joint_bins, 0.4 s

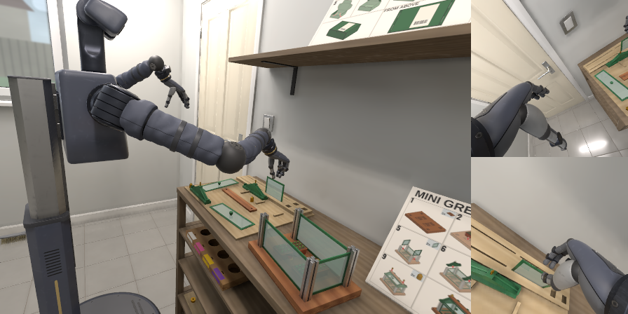R joints 64 34 -62 73 38 -63 43, 720 -241 130, 8 -1 -100, 99 -9 8, 14, tips 14 32 125, 24 61 126, 6 61 125, -10 40 66, -22 40 60. L joints 103 67 -69 125 81 -94 56, 456 259 388, 0 0 -100, -100 0 0, 96, tips 15 12 123, 21 -106 124, 4 -106 125, -13 -107 122, -28 -104 102. Torso joints 775. Base. Camera -79 -930 484, 60 75 -26, 79 -61 8

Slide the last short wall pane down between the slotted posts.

122 127 128 124 127 137 126 38 128 128 128 128 128 128 128 128 128 128 128 128 128 128 128 128 128 128 128 128 128 128 255 128 128 128 128 128 128 128 128 128 128 128 128 128 128 128 128 128 128 128
